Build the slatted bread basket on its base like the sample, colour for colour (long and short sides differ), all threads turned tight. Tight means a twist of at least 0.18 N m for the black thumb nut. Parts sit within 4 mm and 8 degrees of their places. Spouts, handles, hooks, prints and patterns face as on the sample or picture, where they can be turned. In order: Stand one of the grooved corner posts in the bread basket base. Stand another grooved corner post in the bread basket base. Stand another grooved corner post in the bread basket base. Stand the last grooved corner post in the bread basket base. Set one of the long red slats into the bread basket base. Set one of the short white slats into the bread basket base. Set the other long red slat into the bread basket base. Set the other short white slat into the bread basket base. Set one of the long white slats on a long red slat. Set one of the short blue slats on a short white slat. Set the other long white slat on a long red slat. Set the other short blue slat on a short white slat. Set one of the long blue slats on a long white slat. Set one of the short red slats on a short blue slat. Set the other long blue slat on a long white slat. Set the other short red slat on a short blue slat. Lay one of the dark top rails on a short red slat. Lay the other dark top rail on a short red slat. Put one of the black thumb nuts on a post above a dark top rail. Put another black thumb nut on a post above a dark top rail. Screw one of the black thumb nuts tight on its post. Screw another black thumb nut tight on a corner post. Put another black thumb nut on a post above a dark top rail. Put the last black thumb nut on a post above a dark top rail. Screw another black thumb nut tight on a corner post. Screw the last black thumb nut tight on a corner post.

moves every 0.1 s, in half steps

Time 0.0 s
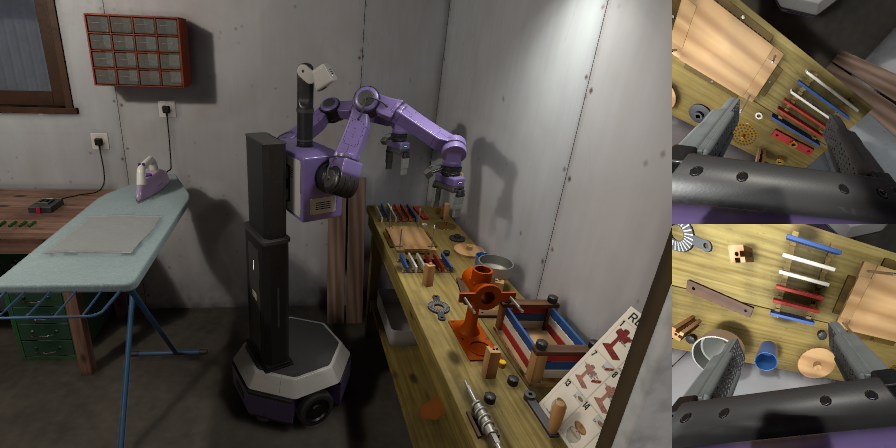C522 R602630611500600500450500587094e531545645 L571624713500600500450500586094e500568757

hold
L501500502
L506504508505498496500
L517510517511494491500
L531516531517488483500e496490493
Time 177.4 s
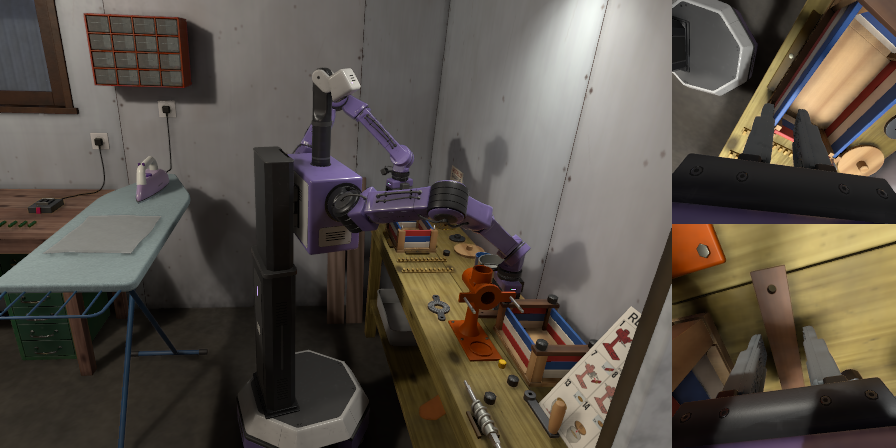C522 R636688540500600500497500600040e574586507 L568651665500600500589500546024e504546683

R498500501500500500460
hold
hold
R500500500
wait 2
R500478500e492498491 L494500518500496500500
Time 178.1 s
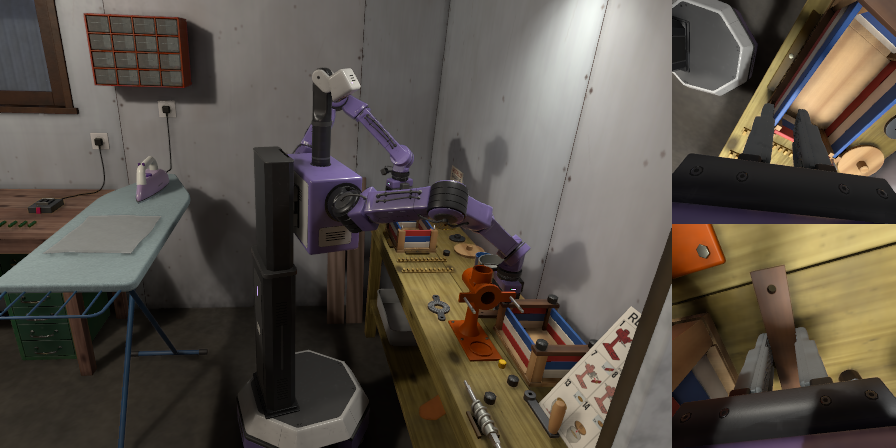C522 R636688540500600500497500600027e574586507 L568651665500600500589500546024e504546683

R500454500 L487500540500490500500
R500416500 L475500576500482500500
R498386501 L465498602500476500500
R497364505e462456485 L458500624500472500500
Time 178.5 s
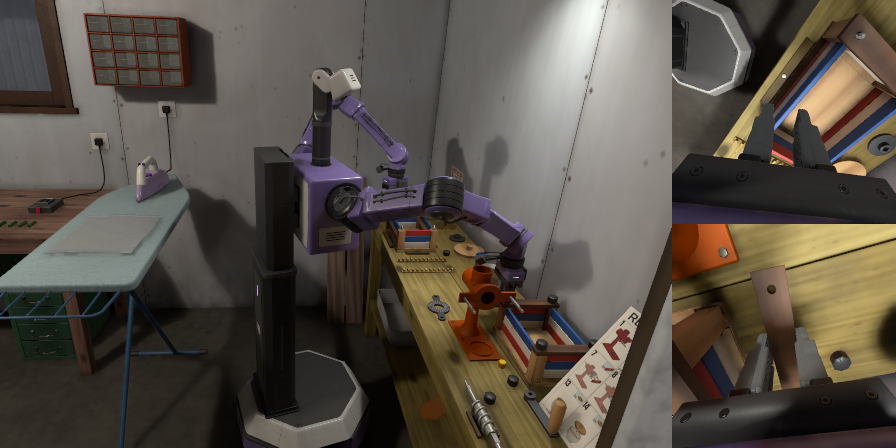C522 R636675540501600500497500600027e570583505 L565651677500600500584500554024e500545687

R493356516e461452491 L455498634500470500500
R479372544500498503500e470450504 L453500641500468500500
R465396574e481446521 L453500641500468500500
R452432605e495446538 L454500638500468500500
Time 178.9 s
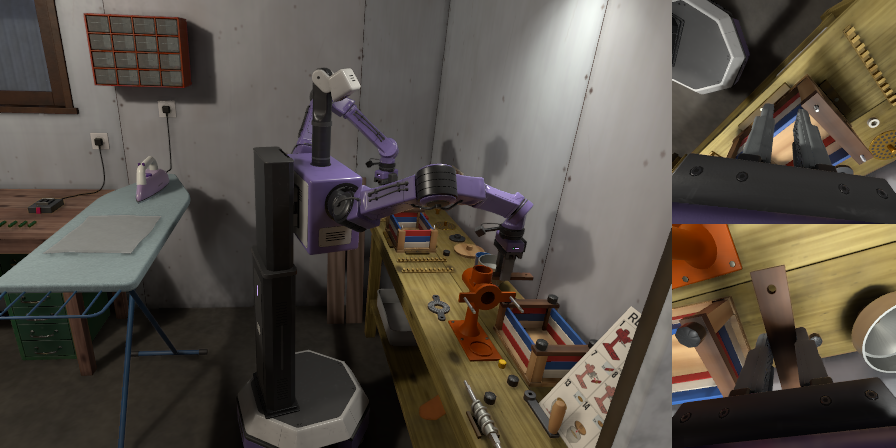C522 R632655547500600500497500600027e565575504 L558651698500600499574500568024e491546695

R443462626498498501500e505450550 L456500631501470502500
R440486637500498500500e512456561 L463500609501474502500
R437496639e517460570 L473500583501480502500
R437500639e519464576 L484500550
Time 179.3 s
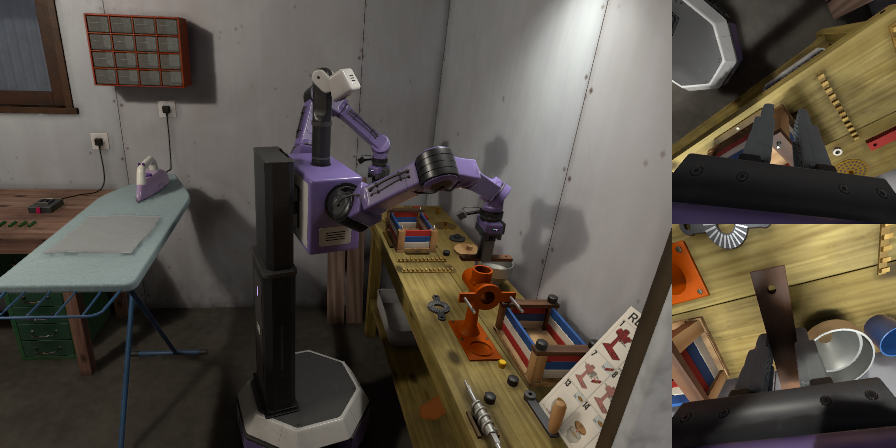C522 R623652569500600499496501600027e566567513 L552651715500600499564501577024e485547700

R435500640501498502500e520466583
R436500642501496502500e519468588 L496500511
R436502642e517472595
R438500644e515476599
